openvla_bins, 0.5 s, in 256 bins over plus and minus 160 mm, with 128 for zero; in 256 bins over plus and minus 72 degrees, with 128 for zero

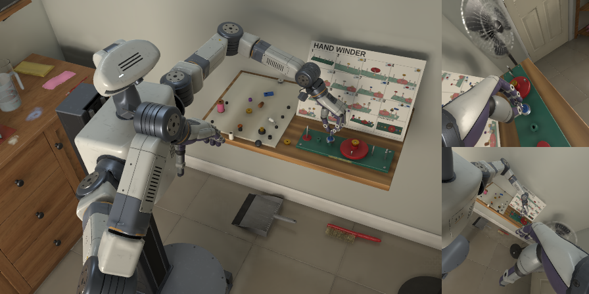R -61 19 1032, 8 71 70, 53 -63 57, 96, tips 15 -12 123, 21 106 124, 4 106 125, -13 107 122, -28 104 102. L 403 -65 1586, 8 78 62, -88 -24 41, 5, tips 16 -36 124, 24 -55 125, 6 -56 125, -10 -43 56, -22 -42 51. Base. Camera 1186, -9 -71 -70

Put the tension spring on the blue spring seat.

128 128 128 128 128 128 255 128 128 128 128 128 128 128 128 128 128 128 128 128 128 128 129 134 134 128 128 128 0 128 128 128 128 128 128 128 128 128 128 128 128 128 128 128 128 128 128
